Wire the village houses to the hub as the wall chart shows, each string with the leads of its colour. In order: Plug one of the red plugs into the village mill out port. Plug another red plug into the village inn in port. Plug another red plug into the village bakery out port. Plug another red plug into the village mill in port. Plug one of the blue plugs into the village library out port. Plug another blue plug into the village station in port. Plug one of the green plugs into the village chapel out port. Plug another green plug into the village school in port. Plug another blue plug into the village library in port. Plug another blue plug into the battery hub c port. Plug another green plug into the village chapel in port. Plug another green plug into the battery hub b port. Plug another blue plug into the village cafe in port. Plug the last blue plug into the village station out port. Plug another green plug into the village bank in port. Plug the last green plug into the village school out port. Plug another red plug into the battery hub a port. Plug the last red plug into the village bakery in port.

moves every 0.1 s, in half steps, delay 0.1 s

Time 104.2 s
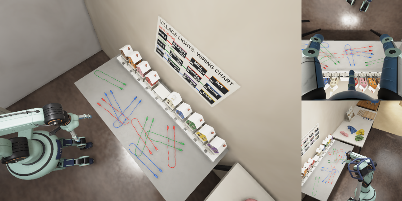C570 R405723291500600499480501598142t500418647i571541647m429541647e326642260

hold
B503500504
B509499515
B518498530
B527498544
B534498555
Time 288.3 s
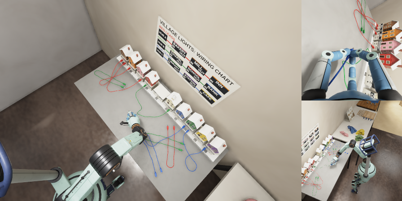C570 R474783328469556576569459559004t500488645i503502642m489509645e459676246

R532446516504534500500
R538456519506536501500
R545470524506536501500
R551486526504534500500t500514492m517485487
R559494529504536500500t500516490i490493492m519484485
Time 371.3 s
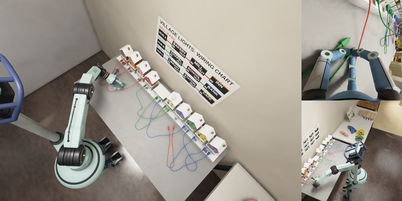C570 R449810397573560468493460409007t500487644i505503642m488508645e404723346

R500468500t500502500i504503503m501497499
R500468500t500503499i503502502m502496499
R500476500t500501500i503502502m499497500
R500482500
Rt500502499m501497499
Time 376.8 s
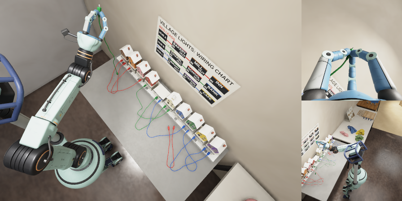C570 R451615383534448578568457441004t500488645i503502642m489508645e404642250

hold
hold
Rt499515491i499499500
hold
hold
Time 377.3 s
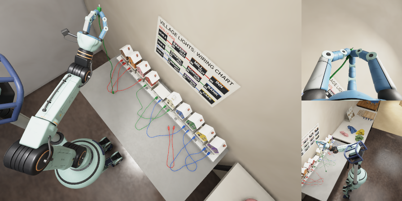C570 R451615383534448578568457441004t500488645i504502642m489508645e404642250

hold
hold
Rt499516491
hold
hold
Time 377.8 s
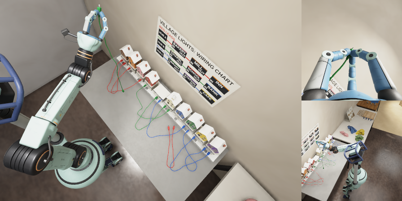C570 R451615383534448578568457441004t500488645i504502643m489508645e404642250

hold
hold
hold
hold
Rt499516490m515482487
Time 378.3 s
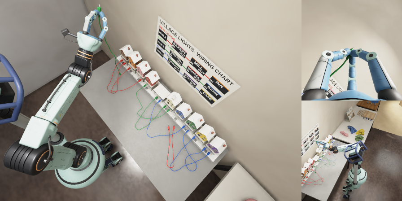C570 R451615383534448578568457441004t500488645i504502643m489508645e404642250

hold
hold
hold
hold
hold
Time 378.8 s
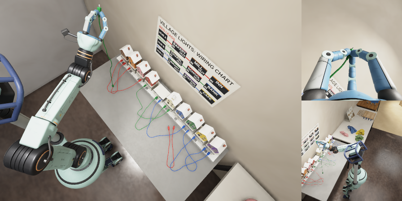C570 R451615383534448578568457441004t500488645i504502643m489508645e404642250

hold
hold
R502502496502498500500
R503506488506494501500
R506512481510490501500
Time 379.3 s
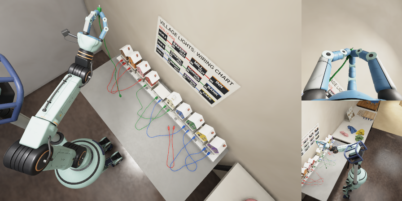C570 R451615383534448578569457442004t500488645i504502643m489508645e404642250

R509516475514488502500
R512520467516484504500
R515524464516478504500t499517489m517481485
R515524462514476502500t499517489
R517526462512474501500t499519488i497497498m519480483
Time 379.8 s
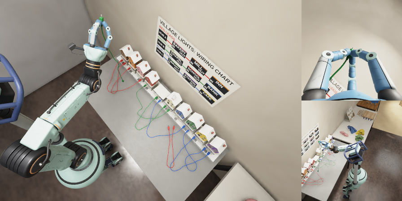C570 R454620374523438575579467449004t500488644i504502643m489508645e402642249

R515526462508472503500t499521486i494496496m521479480
R515526460504472502500t499522486i493495496m522478479
R515522460502474500500t499522486
R517524460498476500500t499520487
R517524462496480500500
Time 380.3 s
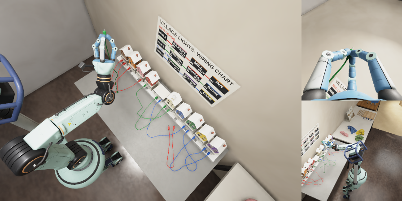C570 R458627363505436576590470469003t500489644i503502643m489508645e400642251

R515524460494482497500t499520487i494496496
R515524460491484495500t499521486
R515526460487488494500t499521486
R511530461485492490500t499521486
R506532465485496488500t499520486
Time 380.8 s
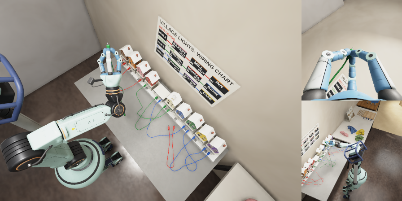C570 R462634352492443582593465485003t500489644i503502643m489508645e398642254

R504522480489498491500t499520487
Rt499520487i495496497m521478480
R502500502500500500500t499518489i498498499m519479483
Rt499514492i501500501m515481487
Rt499515491i501500500m516481486
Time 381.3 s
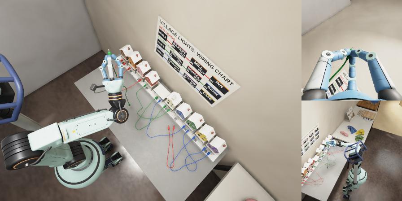C570 R462638348488449585591460489003t500489644i503502643m489508645e397642255

R499506496496500498500t499516490
R498528484487498490500t499516491
R497550473478496483500t499516491i499499500
R496564471474494479500t499518489i498499499m518480483
R493568473472492478500t499520487i495497497m520479481
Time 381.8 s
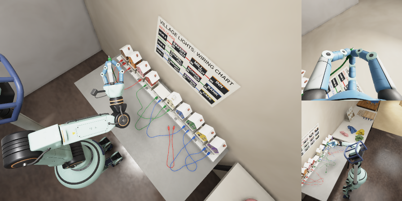C570 R462646344482460590587451496004t500488644i504502643m489508645e397642256

R493570475470488480500t499522486i493496496m522478479
R491574475468486482500t499522486
R491580475468484482500t499521487
R491582473469482486500t499520487m521478480
R492586471473480491500
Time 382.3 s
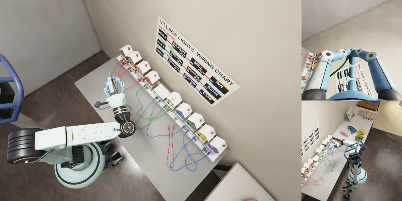C570 R459668337466490594576439521003t500489644i504502643m489508645e400642258

R492590471474480497500
R496592471479484503500
R501592474485490510500
R515590476490498517500
R531588480493506521500t499520487
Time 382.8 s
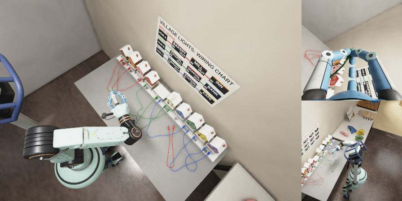C570 R457693328454505589574447541003t500489644i504502643m489508645e411643261

R546584486496510520500t499520486m521478479
R558580489498512516500t499520486
R568580490499512512500t499518489i497498499m519479483
R571578493499514508500t499520488i495497497m521478480
R569576492497518506500t499520487
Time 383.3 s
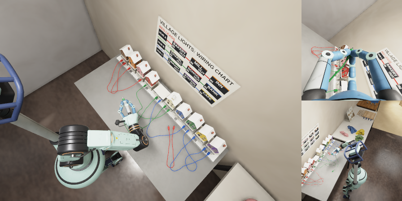C570 R472716325462500593585460534004t500489644i504502643m489508645e434650264

R569576492498520504500t499521487m522477479
R569576492496520501500t499521487
R569576492496522500500t499520487m521478480
R570574490494526497500t499520487
R568574490492528497500t499520487
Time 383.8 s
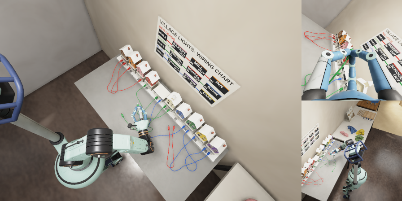C570 R492737323480501598591462519003t500488644i504502643m489508645e455661263

R567576492492530497500t499521487m521477479
R567576492490532499500t499521487
R567574492488534499500t499520487
R565570492486536498500t499520487
R563570494484536498500t499520487
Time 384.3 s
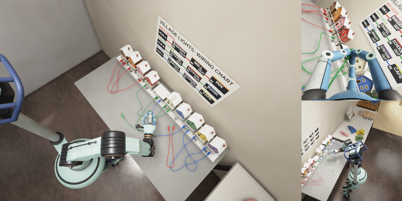C570 R511758321508510599592461496003t500488644i504502643m489508645e467672262

R561566495484536498500t499520487
R559564495484536500500t499520487
R557562495482534502500t499520487
R555558495481534504500t499520487
R553556496481534504500t499521487
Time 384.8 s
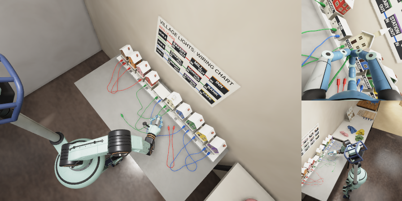C570 R528777319538524589587459474003t500488644i504502643m489508645e472679265

R551554496481536504500t499521487
R549552498481536506500t499520487i496498498
R549550498483534506500t499520487
R548548500485532506500t499520487
R548542506487528504500t499521487
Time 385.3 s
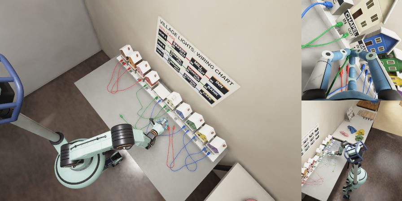C570 R543792317561539569579457455003t500488644i504502643m489508645e474684272

R543532511492522503500t499521487
R536522515496516501500t499521487
R530514516498510500500t499520487
R521508513498504498500t499520487
R515502510t499517490i499499500m517479484
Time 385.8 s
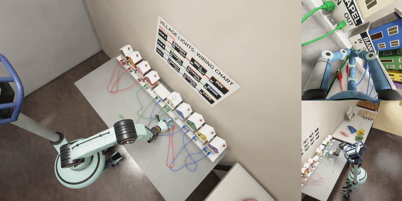C570 R553800320569544557572456447003t500488644i504502643m489508645e477690278

R507500507t499514492i501500500m514482487
Rt499515491m515481486
Rt499516491
Rt499516491i499500500
hold
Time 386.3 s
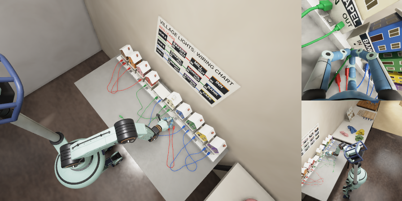C570 R554800321570543557572455447004t500488644i504502643m489508645e477692279

Rt499516491
Rt499516491
Rt499516491
Rt499516490
Rt499516490
R502500502t499516490
R505500507498496502500t499516491
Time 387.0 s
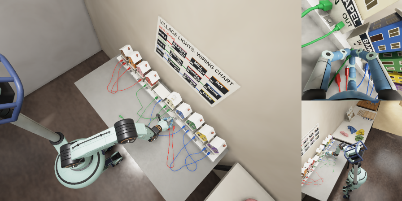C570 R554800321570543557572455447004t500488644i504502643m489508645e477692279

R509500509496494503500t499516491
R509500509t499516491
R509500507t499516491
R507500507t499516490
R505500505t499516490
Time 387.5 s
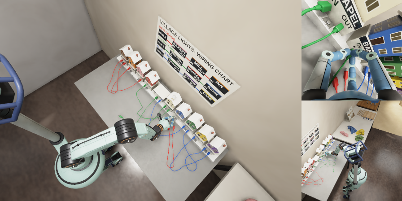C570 R556800323568546558574455450004t500488644i504502643m489508645e477692280

R507500505t499516490
R507500507t499516491
R507500507t499516491
R507502507t499518489i498498499m517480484
R509502509t499520488i495497498m520479482
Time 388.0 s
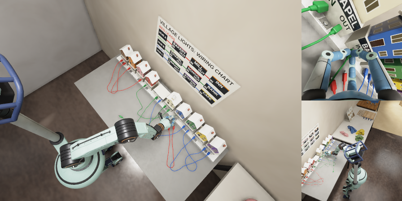C570 R558800325568546558574455450004t500488644i504502643m489508645e477693280

R511502509t499522486i493495495m522478479
R513502512t499521486i492495495
R513502512t499520487m521478480
R513502512t499520488i493495496m521479481
Rt499520488
